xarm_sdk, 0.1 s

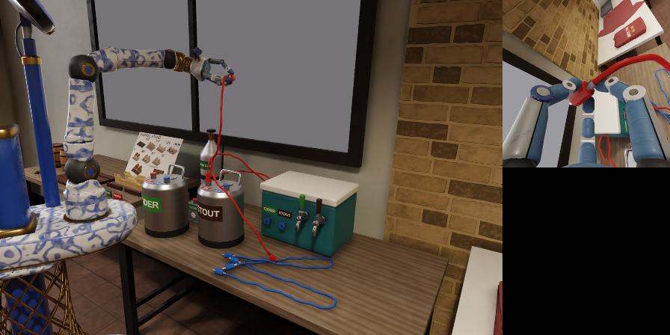R 593 -44 731, 74 -62 -25, -36 -5 -93, 22, tips 0 -16 149, 16 12 147, -16 13 148. Base. Camera 89 -1319 752, 41 87 -26, 91 -43 1
arm.set_servo_cartesian([592.7, -44.3, 731.0, -105.2, -14.8, -125.8])
arm.set_gripper_position(132)
arm.move_thumb(0.0, -16.2, 148.6)
arm.move_index(15.8, 12.2, 147.2)
arm.move_middle(-16.2, 13.5, 147.8)
base.move(0.0, 0.0, 0.0)

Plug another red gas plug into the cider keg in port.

arm.set_servo_cartesian([592.5, -44.3, 731.3, -105.2, -15.0, -125.8])
arm.set_gripper_position(124)
arm.move_thumb(0.0, 20.3, 124.2)
arm.move_index(18.9, -9.5, 142.4)
arm.move_middle(-10.1, -9.3, 140.2)
base.move(-0.2, 0.1, 0.0)
